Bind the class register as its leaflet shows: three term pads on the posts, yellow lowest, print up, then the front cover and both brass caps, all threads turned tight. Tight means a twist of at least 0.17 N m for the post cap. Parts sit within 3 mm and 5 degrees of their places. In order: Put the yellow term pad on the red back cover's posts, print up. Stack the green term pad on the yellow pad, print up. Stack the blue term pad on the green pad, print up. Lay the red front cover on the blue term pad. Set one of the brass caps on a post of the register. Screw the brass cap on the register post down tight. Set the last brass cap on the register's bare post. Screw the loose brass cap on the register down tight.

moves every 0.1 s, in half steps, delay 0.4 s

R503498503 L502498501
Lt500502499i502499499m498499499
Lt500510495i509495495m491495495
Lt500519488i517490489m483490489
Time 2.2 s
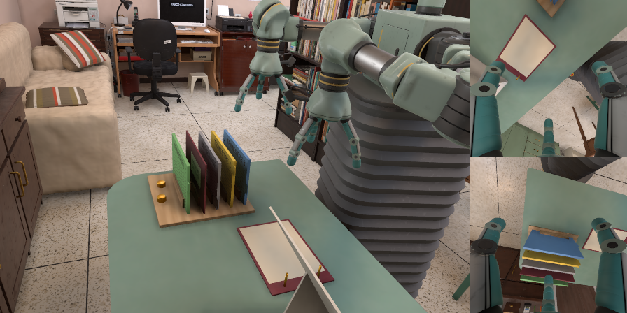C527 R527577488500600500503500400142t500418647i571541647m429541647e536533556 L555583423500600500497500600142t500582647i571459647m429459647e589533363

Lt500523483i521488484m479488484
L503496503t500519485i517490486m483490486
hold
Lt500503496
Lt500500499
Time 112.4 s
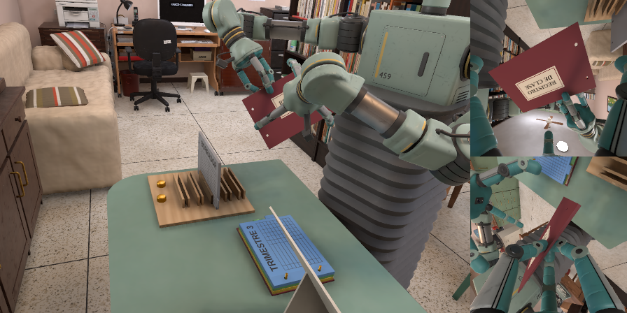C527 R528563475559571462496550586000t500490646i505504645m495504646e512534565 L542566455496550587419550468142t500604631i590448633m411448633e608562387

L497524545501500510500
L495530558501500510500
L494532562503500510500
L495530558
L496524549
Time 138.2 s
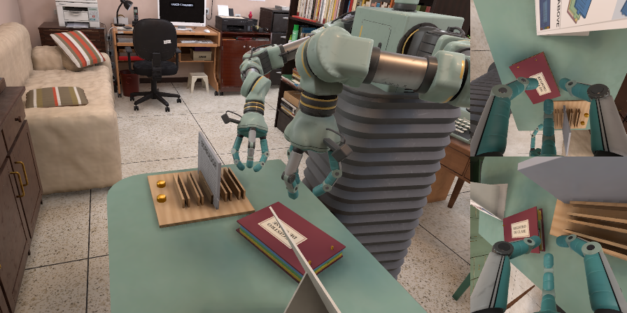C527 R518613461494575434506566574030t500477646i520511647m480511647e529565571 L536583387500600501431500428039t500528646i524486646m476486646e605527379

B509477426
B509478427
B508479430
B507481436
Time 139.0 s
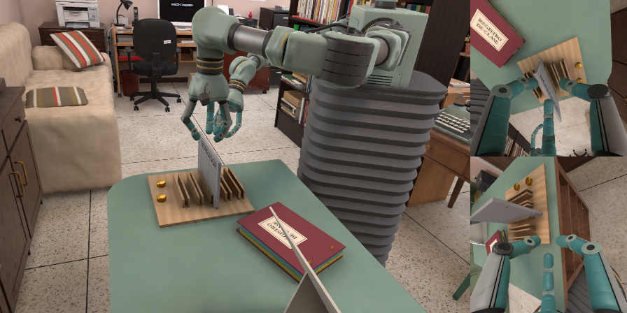C527 R497613525470575440533567567030t500477646i520511647m480511647e548565622 L486583450500600500409500458039t500528646i524486646m476486646e548527414

hold
hold
hold
hold
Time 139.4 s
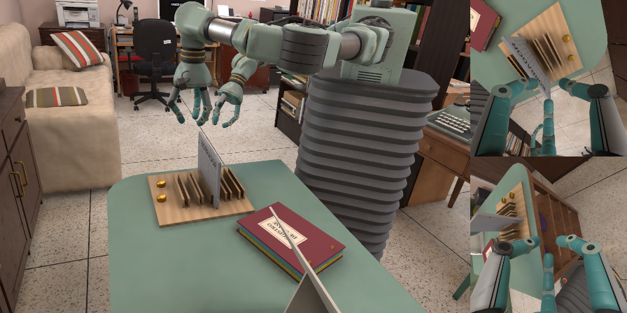C527 R496613540465574443539567563030t500477646i520511647m480511647e554565632 L478582466500600500406500466039t500528646i524486646m476486646e537527425

hold
hold
hold
R504498499
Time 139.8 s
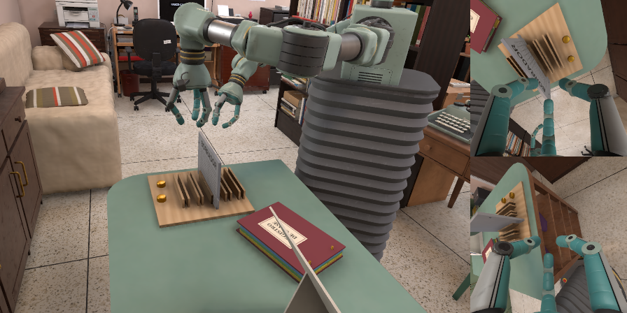C527 R496613538465575443539567564030t500477646i520511647m480511647e554565632 L479583465500600500406500466039t500528646i524486646m476486646e537527425

hold
hold
hold
hold
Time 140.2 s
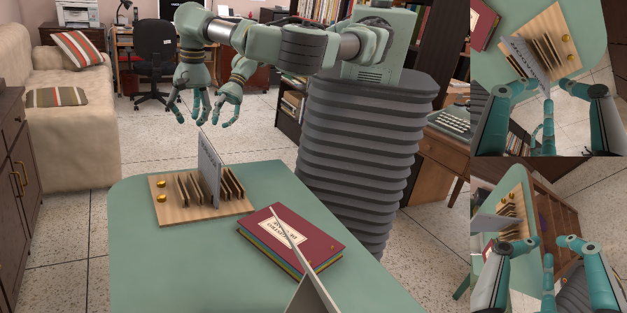C527 R496613539465574443539567564030t500477646i520511647m480511647e554565632 L478583465500600500406500466039t500528646i524486646m476486646e537527425

L498506501
L492516500
L477540499
L464562498
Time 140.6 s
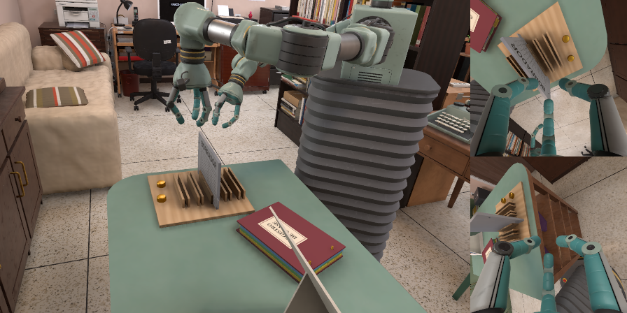C527 R496613539465575443539567564030t500477646i520511647m480511647e554565632 L478583465500600500406500466039t500528646i524486646m476486646e537527425

L449586497
L439602498
L432610498
L432614498499502502500
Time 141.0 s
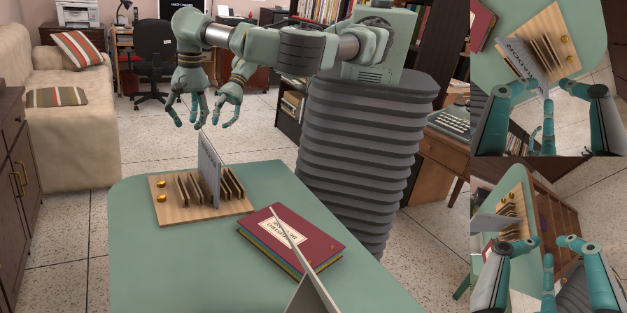C527 R496613539465575443539567564030t500477646i520511647m480511647e554565632 L475588465500600500406500466039t500528646i524486646m476486646e535529427

L436608496499502502500
L444596496
L458574498
L472550498
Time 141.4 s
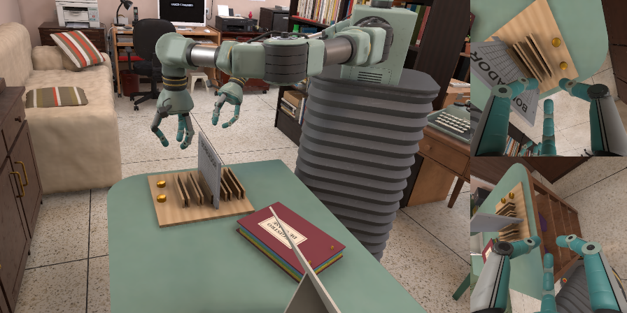C527 R496613539465575443539567564030t500477646i520511647m480511647e554565632 L465604464501600500406501466039t500528646i524486646m476486646e529536434

L485528500
hold
hold
hold
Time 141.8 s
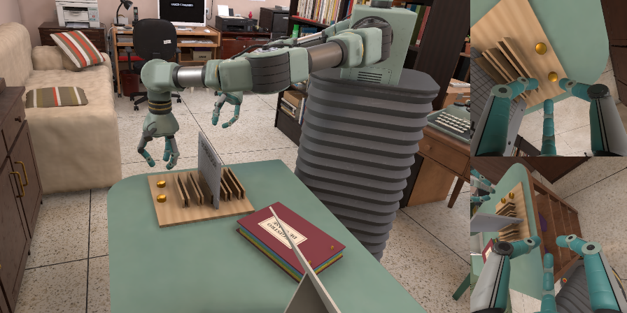C527 R496613539465575443539567564030t500477646i520511647m480511647e554565632 L457618464500600500406500467039t500528646i524486646m476486646e523543442

hold
L503500503
L502506508
L503516511
L503526516
